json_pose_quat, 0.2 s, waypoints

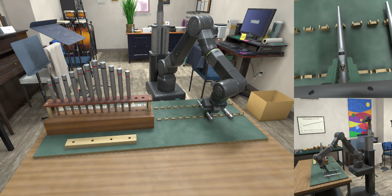R 544 68 32, -50 6 -87, 12 99 0, 17. Base. Camera 1214 -416 541, -85 19 -48, 22 98 0
{"arm": {"position": [0.544, 0.068, 0.032], "rotation": [0.259, -0.060, -0.964, -0.017], "gripper": 0.017}, "base": [0.000, 0.000, 0.000]}

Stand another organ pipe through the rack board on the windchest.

{"arm": {"position": [0.544, 0.069, 0.034], "gripper": 0.009}}
